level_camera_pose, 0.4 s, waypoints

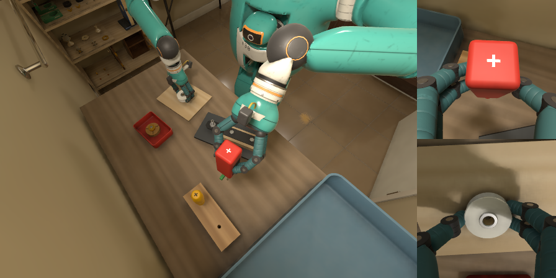R -160 648 552, 2 100 -2, 78 -3 -62, 46, tips 0 -31 145, 12 32 146, -12 32 147. L 20 388 144, -42 71 -56, -78 2 62, 36, tips 0 31 145, 12 -22 146, -12 -22 146. Base. Camera 675, -6 89 45, 100 7 0
R460662388502600498578497438046t500500500i500500500m500500500 L505597286458571444422502562036t500500500i500500500m500500500 B500500500

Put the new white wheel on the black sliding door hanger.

R460654388502600498578497438031t500517496i500486497m500486497 L505597286458572444422502562021t500474491i500520493m500520492
